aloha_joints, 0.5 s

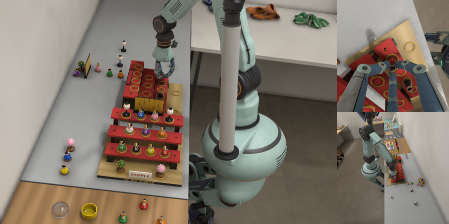R joints 8 9 127 0 37 -157, 327 -59 840, -7 -2 -100, -86 51 5, 14, tips 0 -15 146, 13 7 146, -13 7 146. Torso joints 171. Base. Camera -382 1190 1808, 36 -69 -63, -83 -54 11
[0.147, 0.154, 2.209, -0.008, 0.652, -2.745, 0.10, 0.000, -0.015, 0.146, 0.013, 0.007, 0.146, -0.013, 0.007, 0.146, 0.171, 0.000, 0.000, 0.000]

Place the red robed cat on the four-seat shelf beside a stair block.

[0.150, 0.168, 2.214, -0.011, 0.632, -2.767, 0.00, 0.000, -0.004, 0.140, 0.000, -0.002, 0.138, 0.001, -0.001, 0.138, 0.171, 0.000, 0.000, 0.000]
